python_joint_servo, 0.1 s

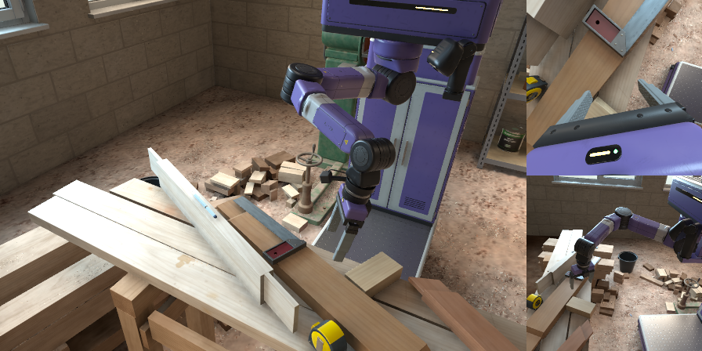R joints 33 100 -98 94 89 -87 -59, 875 47 92, 10 -19 -98, -87 -49 0, 100. Torso joints 271. Camera 1633 261 781, -73 -41 -54, -50 87 1
arm.servo_j([0.581, 1.754, -1.716, 1.649, 1.559, -1.525, -1.021])
arm.gripper.move(0.100)
torso.move(0.271)

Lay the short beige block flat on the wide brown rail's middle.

arm.servo_j([0.568, 1.729, -1.684, 1.643, 1.570, -1.507, -1.167])
